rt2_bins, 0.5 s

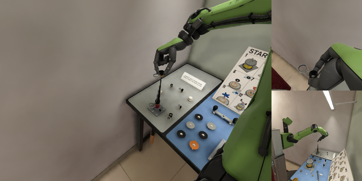R 463 -356 244, -44 43 -79, 82 55 -15, 5, tips 20 33 124, 19 61 125, 6 45 63, -10 43 56. Base. Head -27 44. Camera 123 -65 566, 64 -32 -70, -46 -89 -2

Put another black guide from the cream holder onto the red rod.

0 129 127 129 131 110 136 255 128 128 128 128 128 128 128 128 128 128 128 128 128 128 128 128 128
